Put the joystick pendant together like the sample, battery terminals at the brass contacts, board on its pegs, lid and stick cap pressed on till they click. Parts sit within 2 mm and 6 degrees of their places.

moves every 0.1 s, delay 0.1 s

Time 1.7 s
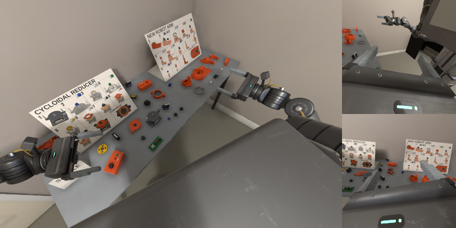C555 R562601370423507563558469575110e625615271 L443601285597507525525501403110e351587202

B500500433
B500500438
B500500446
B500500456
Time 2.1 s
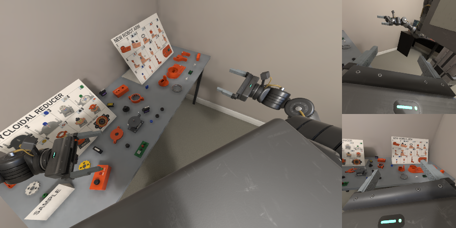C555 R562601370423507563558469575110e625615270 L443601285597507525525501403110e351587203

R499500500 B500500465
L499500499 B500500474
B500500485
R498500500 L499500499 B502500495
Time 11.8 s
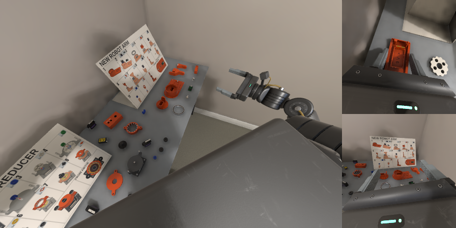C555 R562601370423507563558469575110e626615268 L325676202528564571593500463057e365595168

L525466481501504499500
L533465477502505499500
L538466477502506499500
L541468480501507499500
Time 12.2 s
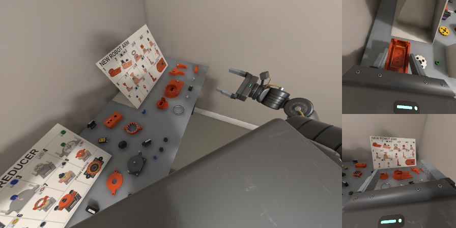C555 R562601370423507563558469575110e626615268 L334662195532564570591500459057e358575164

L544470484500508499500
L547472491500509499500
L549475498500509500500
L549480509499508500500
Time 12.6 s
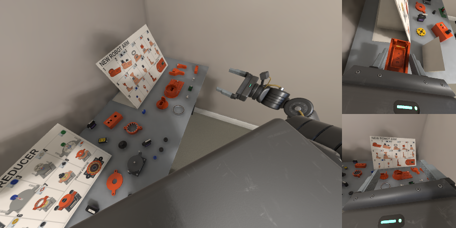C555 R562601370423507563558469575110e626615268 L352650189539563567586500449057e354552166

L548484519499508500500e493463525
L545489528499508500500
L542493534498507500500
L538495539499506500500
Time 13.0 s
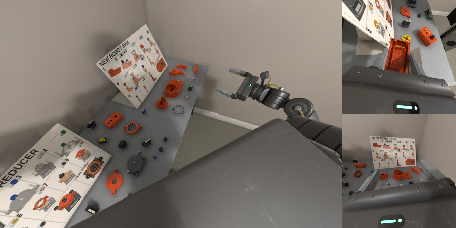C555 R562601370423507563558469575110e626615268 L372643196545565562580501441057e351536175

L535497542499506500500
L532500544499505500500
L529501545499504500500
L527502546500504500500
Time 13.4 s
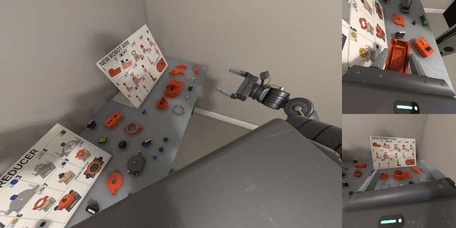C555 R562601370423507563558469575110e626615268 L387642214549566557576500435057e350531182

L526502546500503501500
L525503547500502501500e497518498
L525504548500502500500
L524505548
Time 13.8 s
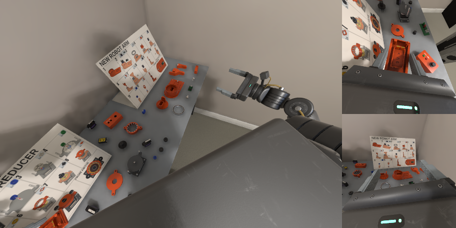C555 R562601370423507563558469575110e626615268 L399643234551566554573500431057e349536181

L523505547
L521505545e520587463
L520506545501499500500e525597480
L522506548501499499500e522592508
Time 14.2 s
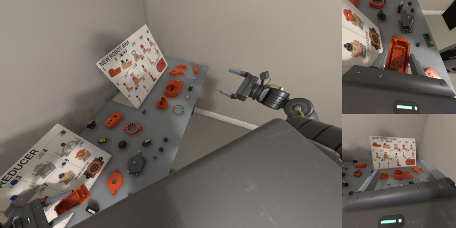C555 R562601370423507563558469575110e626615268 L409646254552566554572500431057e354564168

L523508549500499499500
L523508549500499500500
L524507549501498500500
L524507547501498499500
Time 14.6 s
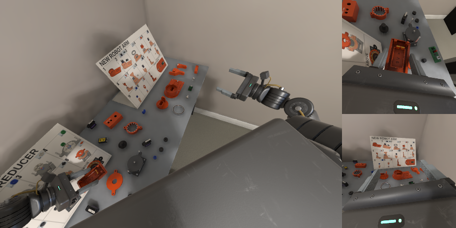C555 R562601370423507563558469575110e627615268 L419649275552565556573500432057e362598178

L525508546501498499500
L525508546501498499500
L526508546
L528508546
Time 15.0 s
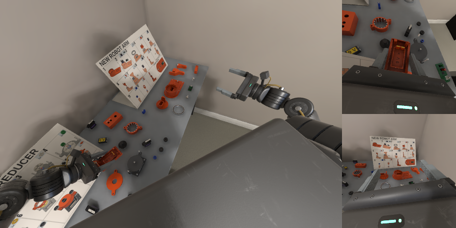C555 R562601370423507563558469575110e626615268 L429652296551563558575500434057e370616199

L529507544501500500500
L530507542501502500500
L531507542500504500500
L533507541500505500500
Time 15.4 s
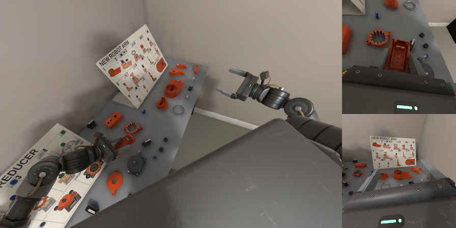C555 R562601370423507563558469575110e626615268 L442656315552562558574500433057e381625220

L534507539500506501500
L535508536500508501500
L534509532499509501500e527497544
L533511529499509501500e528495540
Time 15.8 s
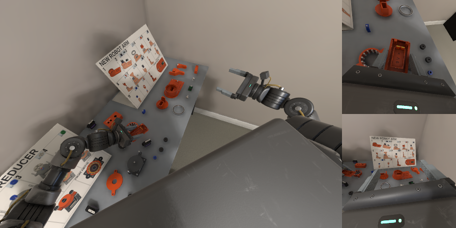C555 R562601370423507563558469575110e626615268 L457659332557563553568500426057e391627241

L533513527499510501500e527492539
L532516523500510501500
L531518520500510501500
L526518516500509500500
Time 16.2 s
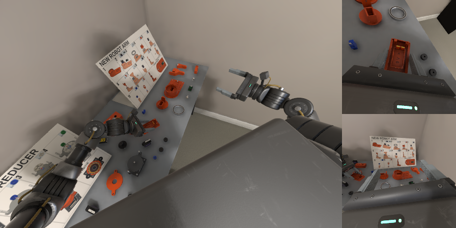C555 R562601370423507563558469575110e626615268 L471665344564564543556500417057e403624258

L521517512500507500500
L515513508500505500500
L510509505500504500500
L505505503
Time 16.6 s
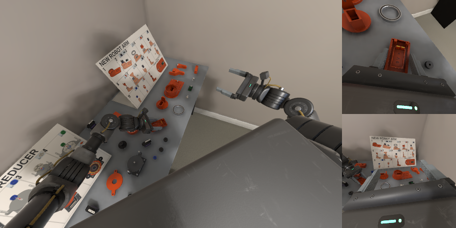C555 R562601370423507563558469575110e626615268 L481673350568564535546500411057e413620269

L503503501500501500500
hold
hold
L500500500
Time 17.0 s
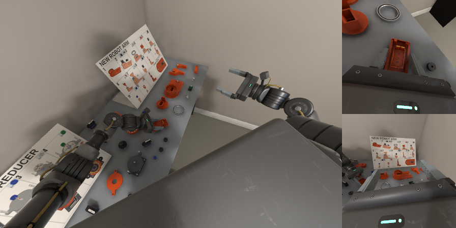C555 R562601370423507563558469575110e626615268 L483674351569564533544500410057e415618271

L500502500
L500504500
L500505500
L500505500
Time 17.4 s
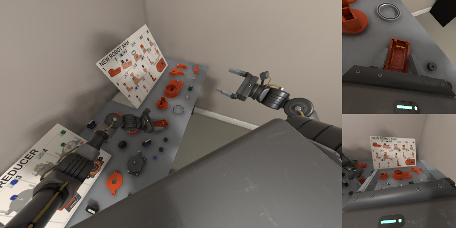C555 R562601370423507563558469575110e626615268 L483675351569564533544500410057e415618271

L500505500
L500505500
hold
L499501499
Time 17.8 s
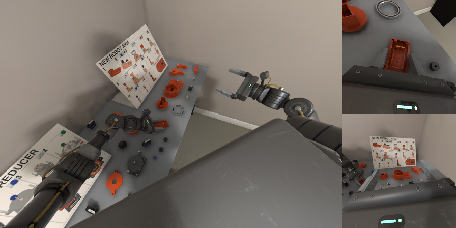C555 R562601370423507563558469575110e626615268 L483678351569564533544500410057e416618271

L499501499
hold
L500501500500500500517
hold
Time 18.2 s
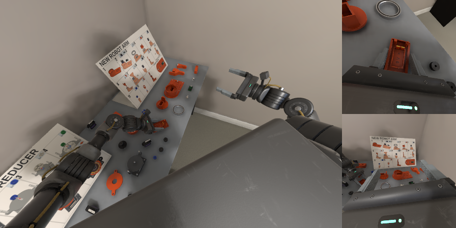C555 R562601370423507563558469575110e626615268 L483678351569564534544500410057e416619271

hold
hold
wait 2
L500488500
L499476498
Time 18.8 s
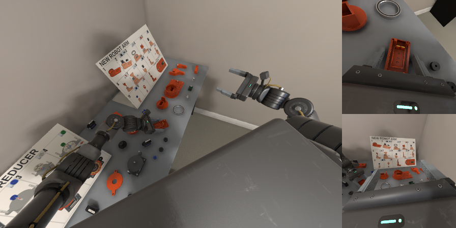C555 R562601370423507563558469575110e626615268 L483678351569564533544500410074e416619271

L494469489500498500500
L489468478500496499500
L485469468501494499500
L482471463501492498500
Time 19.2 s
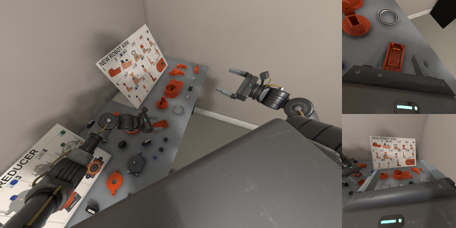C555 R562601370423507563558469575110e626615267 L481666346568564536546500411074e408621265

L481475459501492498500
L481478457501491497500
L482483455501491497500
L481488454502491497500
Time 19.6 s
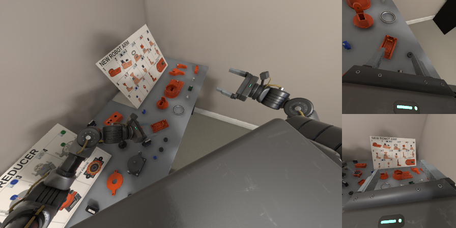C555 R562601370423507563558469575110e626615268 L473655330564562545557500418074e396627247

L479490454502492497500
L477492453501494497500
L473492457501496498500
L469492459501497499500
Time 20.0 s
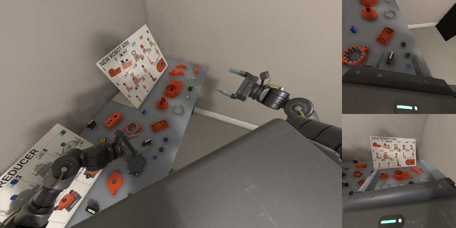C555 R562601370423507563558469575110e626615268 L464650310561558554567500426074e387629224

L465491463500499500500e472481454
L461491467499500501500
L457492471498502502500
L454493476497504502500
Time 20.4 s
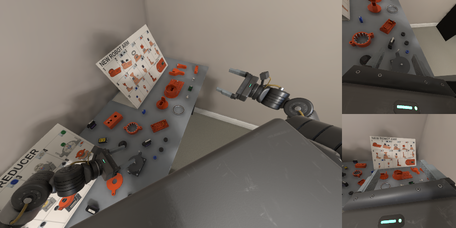C555 R562601370423507563558469575110e626615268 L449646294559558556569500427074e374621205

L454493480497505502500
L456494483497505503500
L465496486498504503500
L476497491499503502500
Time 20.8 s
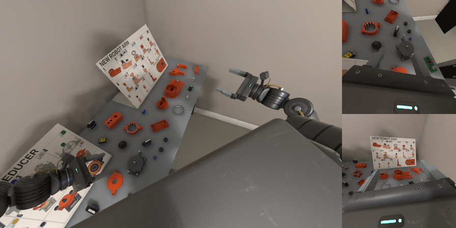C555 R562601370423507563558469575110e626615268 L429643284560563550564500423074e361604194

L488499496
L496499499
hold
hold
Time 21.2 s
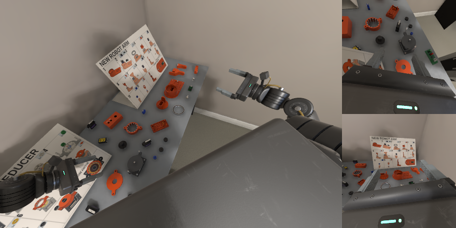C555 R562601370423507563558469575110e626615268 L423642281560564548562500422074e359599191

hold
R499501500
R496504502499500501500
R492507503497500503500
R487511505496499504500
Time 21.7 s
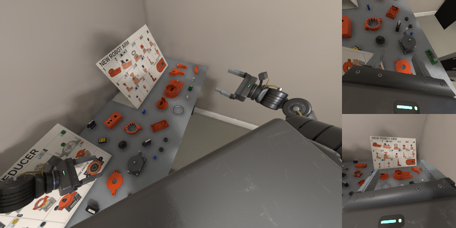C555 R561602371423507563559471575110e626616268 L423642281560564548562500422074e358599191

R481515506495499505500
R475518507493498506500
R468520508492497507500
R461523508491497507500
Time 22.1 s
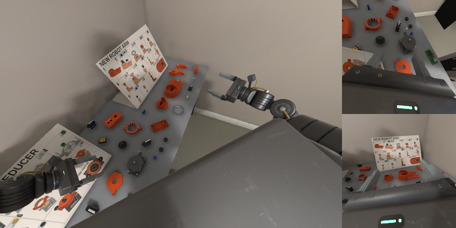C555 R551609374420506560559482579110e621620272 L423642281560564548562500422074e358599191

R454524506490496507500
R445524504489494507500
R437524503488492507500
R429522500488491506500
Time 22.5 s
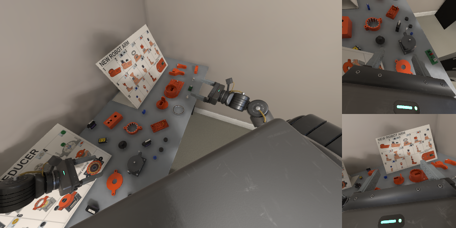C555 R530619376416505553553501585110e610628280 L423642281560564548562500422074e358599191

R422520495488490505500e463513531
R417517489489488503500e463509533
R414514483490487501500e460506534
R411511477491486499500e457503536
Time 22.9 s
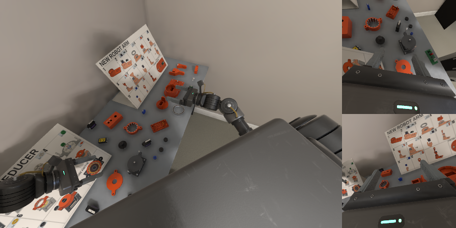C555 R495627373408507538538519590110e594634293 L423642281560564548562500422074e358599191

R413509471492485497500e456499536
R415508466494484495500e455495536
R420508462496484493500e456490536
R427508459499484491500e457487535
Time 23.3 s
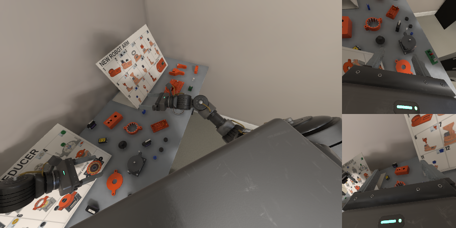C555 R458632361402515515519528594110e575634308 L423642281560564548562500422074e359599191

R436509459501485490500e459484533
R444511459502486488500e461481531
R454513463504488487500e463478528
R463515467506489487500e466477525
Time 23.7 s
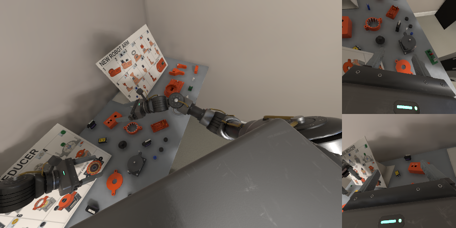C555 R431636343405530495502524597110e556627322 L423642281560564548562500422074e359599191

R470517472507490488500e469476523
R477517478508492488500e472476520
R483516484509494488500e475477518
R488515489509494489500e478478515
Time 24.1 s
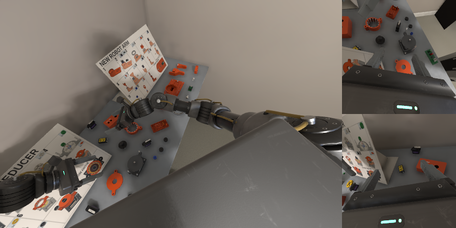C555 R419643332413547487493514599110e543618332 L423642281560564548562500422074e359599191

R492514493508495491500e481480512
R495512497507497492500e485482510
R497510499506498494500e488486508
R499507500505498495500e491489505
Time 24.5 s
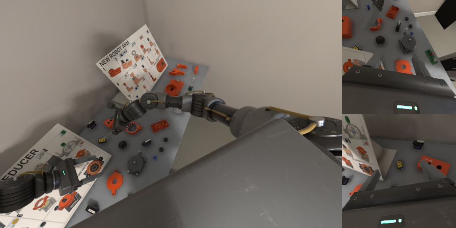C555 R415649330420559488488503599110e534609337 L423642281560564548562500422074e359599191

R499504501503499497500e494493503
R500502500
hold
hold
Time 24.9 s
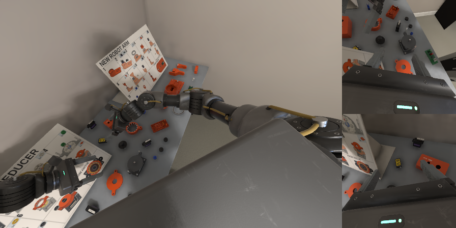C555 R415651330423563489487500599110e532606339 L423642281560564548562500422074e359599191

hold
R490501497501500499473
R480503494501500499460
R476508492500500500460
R479514493500500500460
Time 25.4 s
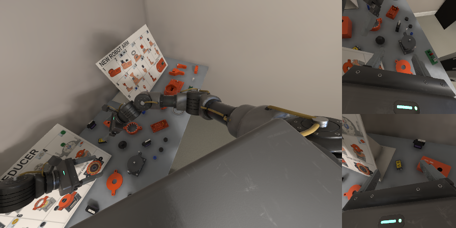C555 R411651328423563490486500599101e527606337 L423642281560564548562500422074e358599191

R483517493500500500462
R486515495
R489512496
R492509498
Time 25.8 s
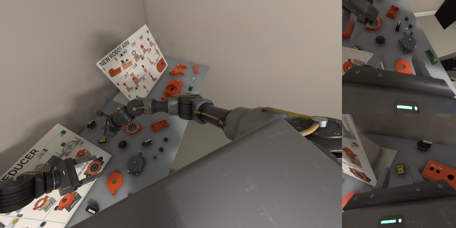C555 R403658326423563489486500599048e519607333 L423642281560564548562500422074e359599191

R495506498
R498503499
hold
R500500500
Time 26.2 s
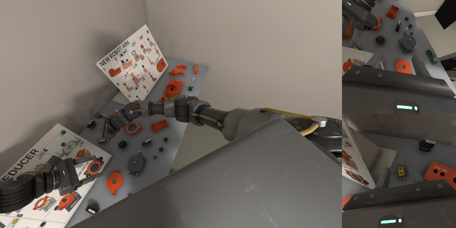C555 R400661325423563489486500599048e516608331 L423642281560564548562500422074e359599191

hold
hold
R497508499500499500500
R494517499
R492522498500499500500
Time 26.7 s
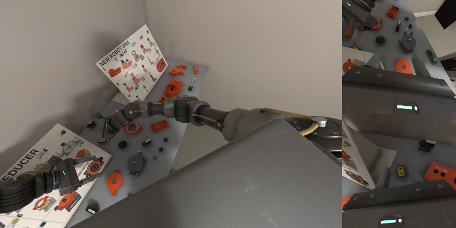C555 R400662325423563489486500599048e515608330 L423642281560564548562500422074e359599191

R493523499
R495519499
R497514500
R497512500
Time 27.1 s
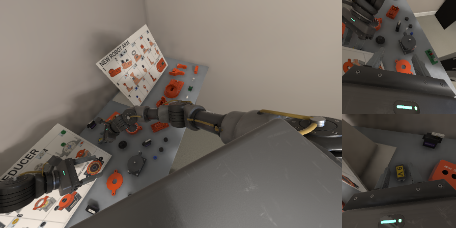C555 R397671324423563488485500599048e510609325 L423642281560564548562500422074e359599191

R498512499
R499507499
R500502500
hold
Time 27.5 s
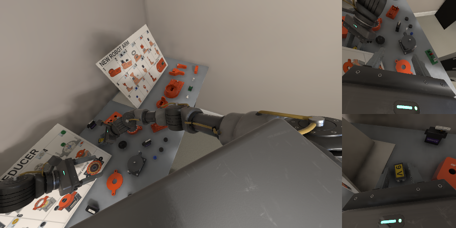C555 R396676324423563488485500599048e507610322 L423642281560564548562500422074e359599191

R500500500500500500460
R500500500500499500460
R500500500500499500460
R500500500500500500460
hold
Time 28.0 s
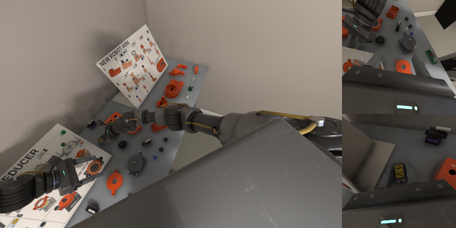C555 R396676324423563488484500599027e507609322 L423642281560564548562500422074e359599191

hold
hold
hold
R501488500
R503476501
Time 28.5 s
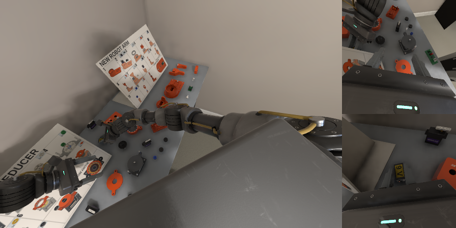C555 R396676324423563488484500599025e507609322 L423642281560564548562500422074e359599191

R516471506500498500500
R532473510500496500500
R544476514500496500500
R548480515499495500500e547498525
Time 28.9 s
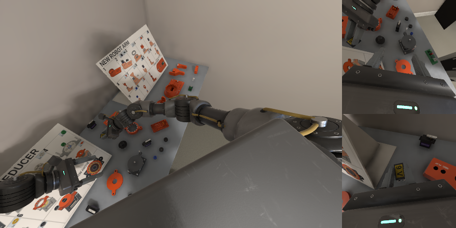C555 R405664327424563486482499598025e517608331 L423642281560564548562500422074e359599191

R549484516499494500500
R549487515500494500500
R550490516500495500500
R551493516499495500500
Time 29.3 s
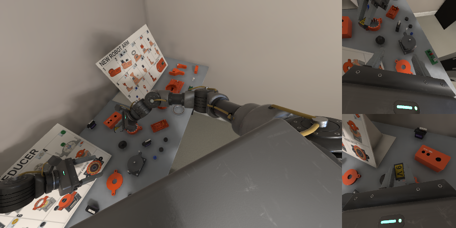C555 R426657333425564481474499597025e537606341 L423642281560564548562500422074e359599191

R552496516499494500500
R552499516499494500500
R550502516500495500500
R548505515500495500500
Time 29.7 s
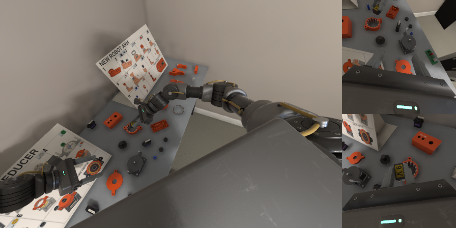C555 R448656341427563475467500595025e557602346 L423642281560564548562500422074e358599191

R545507514500495500500
R543509514499496500500
R541511513499496500500
R539512512500496500500
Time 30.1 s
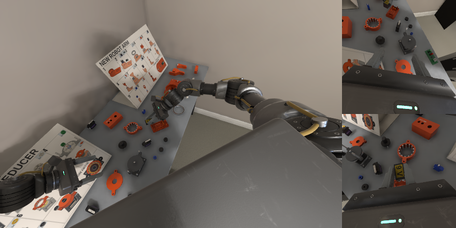C555 R467659347429563470461500592025e572598346 L423642281560564548562500422074e358599191

R533512511500496500500
R527512509
R519509506500498500500
R513506503
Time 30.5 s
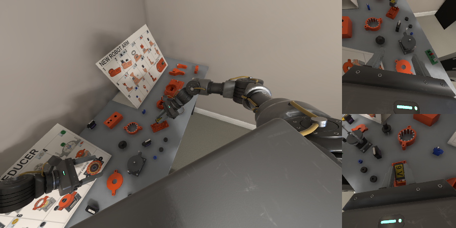C555 R481664351430563467457500590025e580596345 L423642281560564548562500422074e358599191

R507503502
R504502501
hold
hold
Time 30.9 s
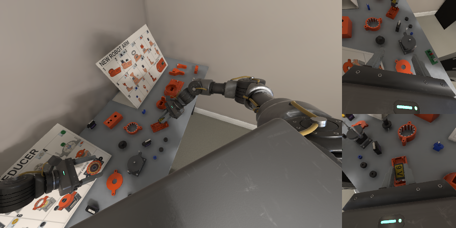C555 R484665352430563466456500590025e581596345 L423642281560564548562500422074e358599191

hold
R500500500
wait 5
R493502496
R487505493
R487508492
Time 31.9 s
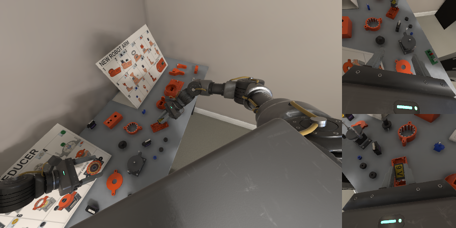C555 R482666351430563466456500590025e581596345 L423642281560564548562500422074e358599191

R491510494
R496511497
R499510500
R500508500
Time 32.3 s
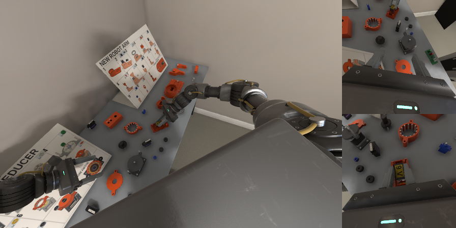C555 R479671349430563466456500590025e577599344 L423642281560564548562500422074e359599191

R500505500
R500502500
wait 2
R501500500
R502500501
